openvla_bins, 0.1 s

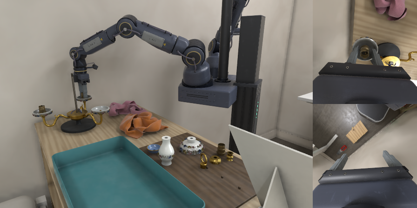R 536 -413 1588, 2 96 29, -100 1 4, 110. L -401 -51 1232, 3 96 30, 62 22 -76, 41. Base. Camera 430, -2 -96 -29

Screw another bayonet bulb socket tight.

128 128 128 128 128 128 255 128 128 128 128 128 128 3 128 128 128
